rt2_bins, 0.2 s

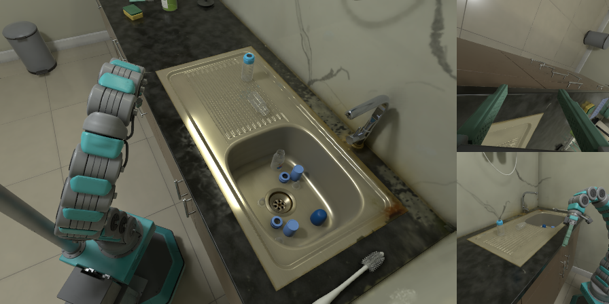R 399 20 273, 44 44 -78, 32 74 59, 80. Camera -166 -493 904, 57 15 -81, 30 -95 4

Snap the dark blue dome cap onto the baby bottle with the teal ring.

0 133 89 144 66 97 160 0
